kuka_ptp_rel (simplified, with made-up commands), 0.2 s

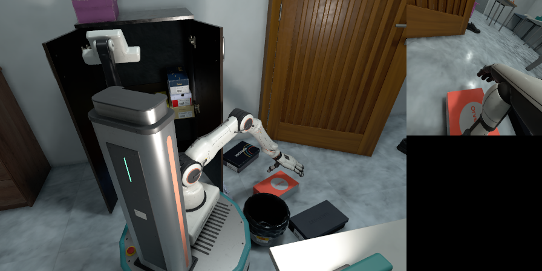R joints 23 68 75 -85 22 115, 737 -345 152, 14 7 -99, 39 -92 0, 136, tips 20 -34 164, 30 167 165, 6 167 166, -18 168 160, -40 164 133. Torso joints 25. Base. Camera -602 -446 1315, 73 39 -56, 44 -90 -5

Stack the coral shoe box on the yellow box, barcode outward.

PTP_REL {A1 -1.08, A2 -0.16, A3 0.50, A4 2.15, A5 4.66, A6 3.06}
GRIP(135.8)
